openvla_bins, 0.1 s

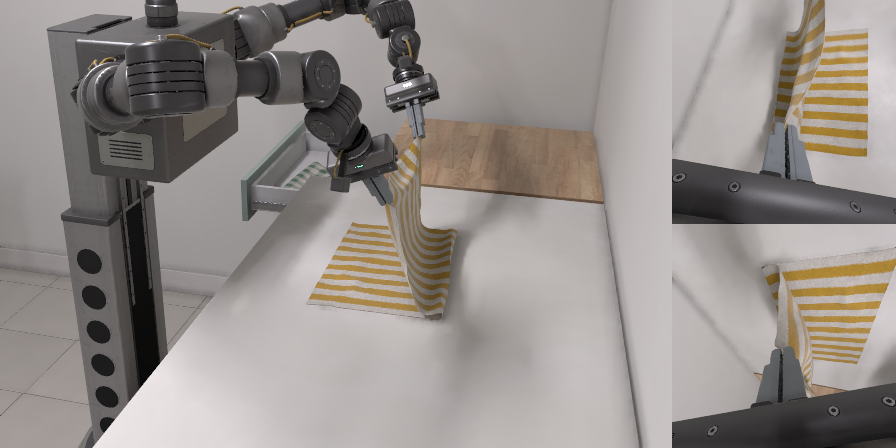R 85 -48 1392, 43 61 67, -90 24 36, 2. L 180 -198 1731, 13 95 -29, -90 24 36, 2. Base. Camera 1596, 1 -91 -41

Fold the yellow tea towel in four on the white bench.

133 124 125 129 127 128 2 133 124 125 128 128 127 0 128 128 128
